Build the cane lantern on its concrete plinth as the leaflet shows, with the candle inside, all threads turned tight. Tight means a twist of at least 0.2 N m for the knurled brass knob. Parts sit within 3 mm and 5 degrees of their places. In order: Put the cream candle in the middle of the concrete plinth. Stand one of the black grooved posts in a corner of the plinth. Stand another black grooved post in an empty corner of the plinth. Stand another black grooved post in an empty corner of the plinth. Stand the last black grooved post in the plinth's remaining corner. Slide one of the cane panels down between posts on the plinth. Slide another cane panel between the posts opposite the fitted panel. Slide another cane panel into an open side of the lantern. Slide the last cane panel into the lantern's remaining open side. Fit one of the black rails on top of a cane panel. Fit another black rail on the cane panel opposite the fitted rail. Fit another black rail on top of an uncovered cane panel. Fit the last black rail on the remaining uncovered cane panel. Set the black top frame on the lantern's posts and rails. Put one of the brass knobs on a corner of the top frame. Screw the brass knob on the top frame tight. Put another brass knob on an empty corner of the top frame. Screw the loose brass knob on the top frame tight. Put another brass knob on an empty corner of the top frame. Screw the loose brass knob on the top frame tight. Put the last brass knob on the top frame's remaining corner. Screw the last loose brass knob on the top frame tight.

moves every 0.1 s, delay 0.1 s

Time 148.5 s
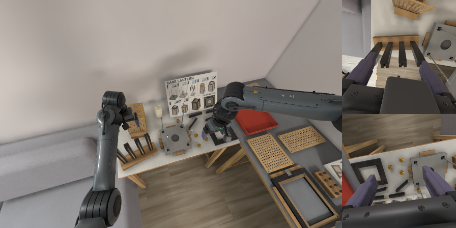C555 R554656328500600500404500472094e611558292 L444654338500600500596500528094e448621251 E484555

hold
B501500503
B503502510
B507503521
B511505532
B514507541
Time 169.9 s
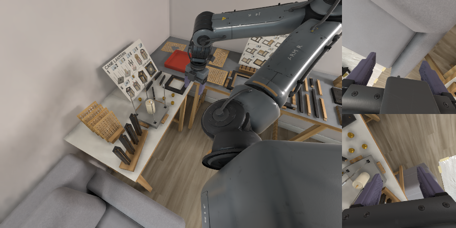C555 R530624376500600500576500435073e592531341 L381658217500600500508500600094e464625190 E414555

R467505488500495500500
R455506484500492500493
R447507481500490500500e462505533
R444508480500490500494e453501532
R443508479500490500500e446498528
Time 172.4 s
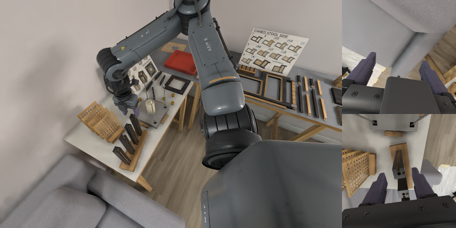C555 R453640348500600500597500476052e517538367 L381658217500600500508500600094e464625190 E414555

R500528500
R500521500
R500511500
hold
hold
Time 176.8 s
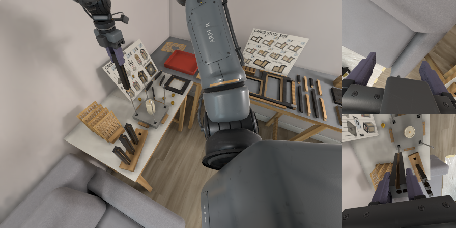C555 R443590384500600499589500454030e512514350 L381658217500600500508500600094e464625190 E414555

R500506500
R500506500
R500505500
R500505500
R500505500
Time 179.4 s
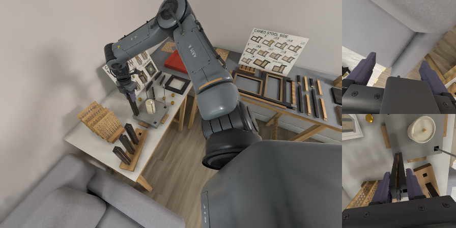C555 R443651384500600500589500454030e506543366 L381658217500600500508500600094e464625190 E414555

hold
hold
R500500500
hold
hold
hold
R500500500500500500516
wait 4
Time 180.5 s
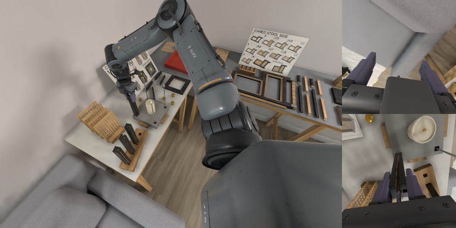C555 R443652384500600500589500454035e506543366 L381658217500600500508500600094e464625190 E414555

hold
R500496500
R500487500
R500478500
R500471500
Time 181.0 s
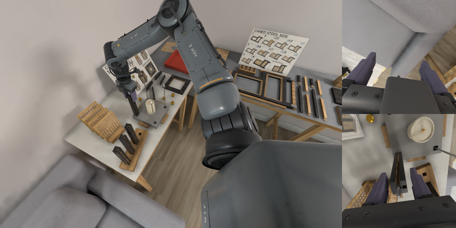C555 R443648384500600499589500454046e507542366 L381658217500600500508500600094e464625190 E414555

R500469498500499500506
R501471496
R501477494
R501485493500499500500
R501491492
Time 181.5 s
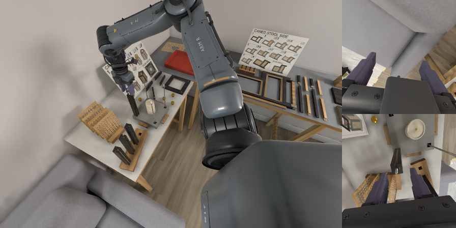C555 R444634382500600500589500455046e511534364 L381658217500600500508500600094e464625190 E414555

R501494489500499500500
R501496486500498500500
R502499483500497500500
R503502475500497499500
R504504460500495499500
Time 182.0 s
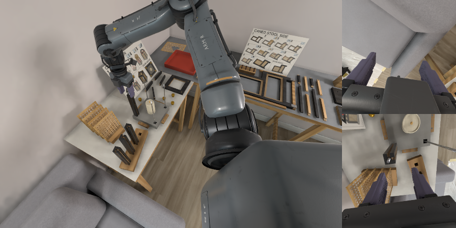C555 R445631374500600500591500459052e514532364 L381658217500600500508500600094e464625190 E414555

R506505448500493500500
R507506441500492500500
R507506442499493500500
R506505448499493500500
R505504458500494500500
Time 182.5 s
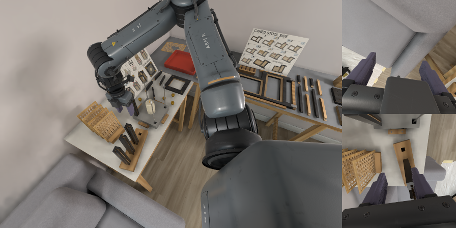C555 R448634345500600500596500471052e513531363 L381658217500600500508500600094e464625190 E414555

R504504470500496500500
R502502481499498500500
R501501492
hold
R500500500
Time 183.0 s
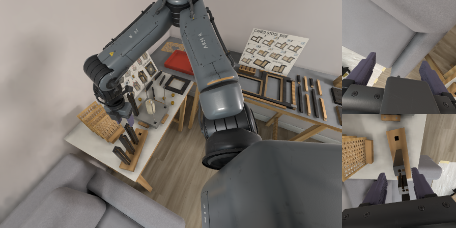C555 R449635333500600500597500476052e509529360 L381658217500600500508500600094e464625190 E414555

hold
R500504500
R501514500
R501523499
R500529499
R500530500
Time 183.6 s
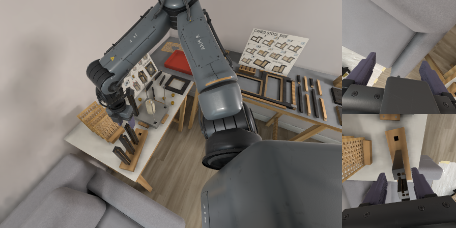C555 R449641333500600500597500476052e506531360 L381658217500600500508500600094e464625190 E414555

R500526500
R500519500
R500509500
hold
hold
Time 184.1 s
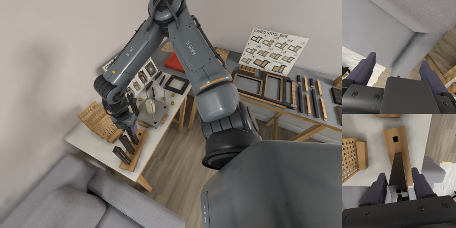C555 R449653333500600500597500476052e501536361 L381658217500600500508500600094e464625190 E414555

R500500500500499500460
R500500500500499500460
R500500500500500500460
hold
hold
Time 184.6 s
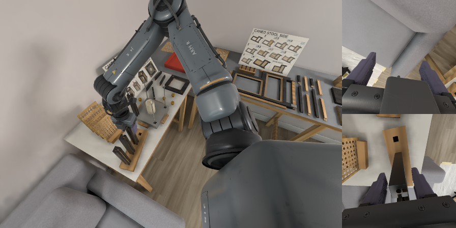C555 R449653333500600500597500477045e501536361 L381658217500600500508500600094e464625190 E414555

R500500500500500500462
hold
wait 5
R500491500
R500480500
R500474501
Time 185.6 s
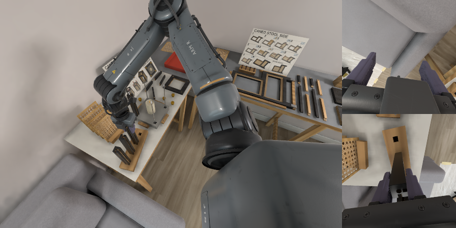C555 R449651333500600500597500477030e502536361 L381658216500600500508500600094e464625190 E414555

R500471505
R502470517500502499500
R504469531500503499500
R505467542500503500500
R505465547501503500500
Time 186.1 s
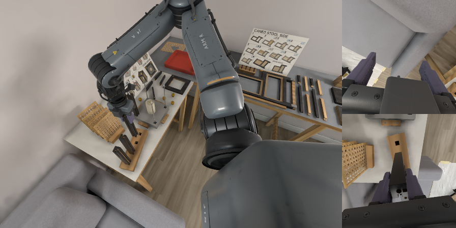C555 R450637338500600499597500475030e512531362 L381658216500600500508500600094e464625190 E414555

R505464549501504500500
R506464550500504500500
R506465550500504500500e513484493
R505465550501504499500e505475485
R505464550501504499500e500477484
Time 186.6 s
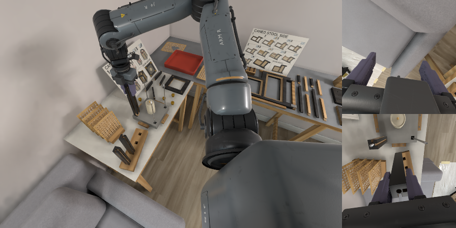C555 R454616367500600499595500468030e526526363 L381658217500600500508500600094e464625190 E414555

R506464550501504500500
R506464549501504500500
R505464549501504500500
R505467546501504500500
R505471542501503500500
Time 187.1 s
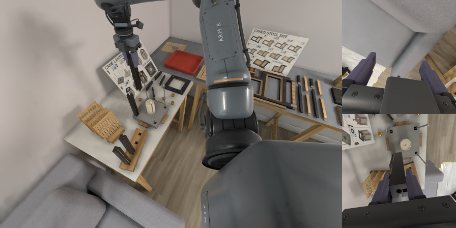C555 R457598391500600499592500461030e522517355 L381658217500600500508500600094e464625190 E414555

R504478534500503500500
R502484526
R502491518501501500500
R501497512501501500500
R502502512
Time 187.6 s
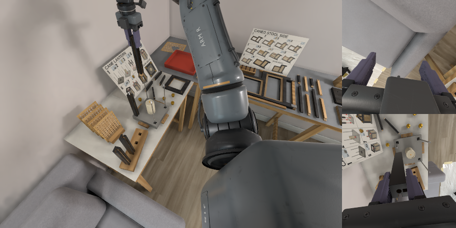C555 R459585411500600500590500456030e509517351 L381658217500600500508500600094e464625190 E414555

R502504513500501500500
R501503509
hold
hold
hold
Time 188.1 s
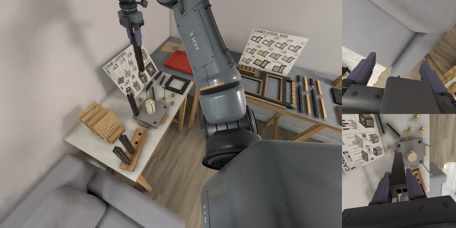C555 R459586416500600500589500455030e506519352 L381658217500600500508500600094e464625190 E414555

R500502500
R500504500
R500505499
R500505499
R500505500
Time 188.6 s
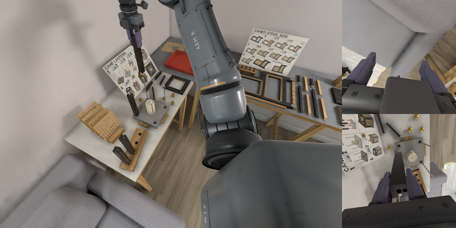C555 R459588416500600500589500455030e507519352 L381658217500600500508500600094e464625190 E414555

R500505500
R500505500
R500506500
R500506500
R500505500
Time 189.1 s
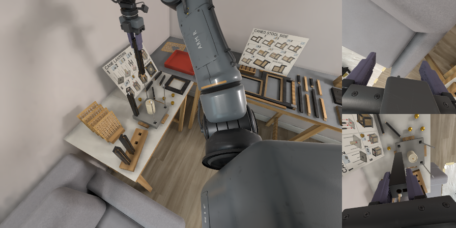C555 R460591416500600500589500455030e508520354 L381658217500600500508500600094e464625190 E414555

R500505500
R500505500
R500505500
R500504500
R500502500
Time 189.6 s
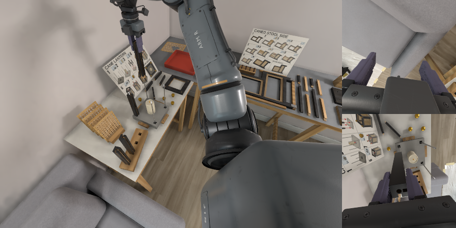C555 R459594416500600500589500455030e509521355 L381658217500600500508500600094e464625190 E414555

hold
hold
R500510500
R500521500
R500534500
R500542500
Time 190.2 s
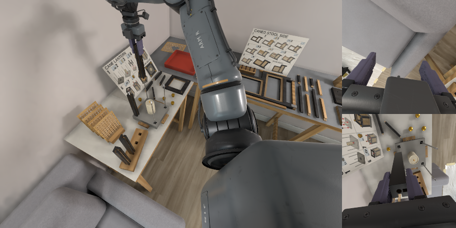C555 R460599415500600500589500455030e511523357 L381658217500600500508500600094e464625190 E414555

R501546500
R500546500
R500547500
R500547500
R500545500
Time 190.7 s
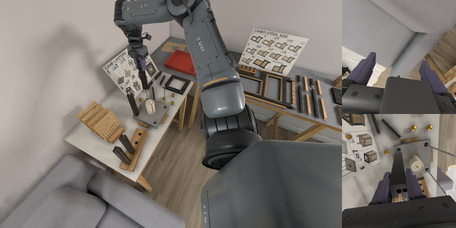C555 R460624416500600500589500455030e514534365 L381658217500600500508500600094e464625190 E414555

R500542500
R500534500
R500526500
R500519500
R500516500
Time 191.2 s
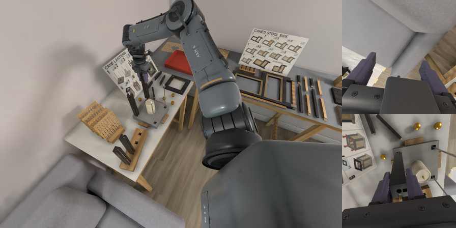C555 R459645415500600500589500455030e513545369 L381658217500600500508500600094e464625190 E414555

R500514500
R501512501
R500507500
R500502500
hold
